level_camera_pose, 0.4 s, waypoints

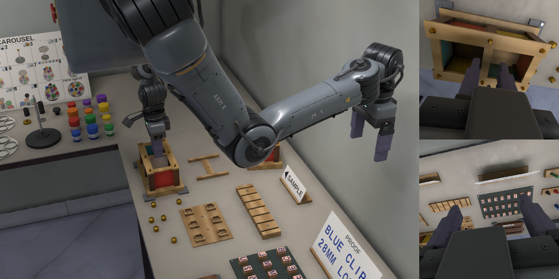R 352 667 1005, 0 100 0, 29 0 -96, 94. L -194 925 1384, 0 100 0, 29 0 -96, 30. Base. Camera 1035, -1 54 84, 100 3 0
R588667501500600500529500404094 L451731596500600500529500404030 B500500500

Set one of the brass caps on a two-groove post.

L462727575500600500529500404030
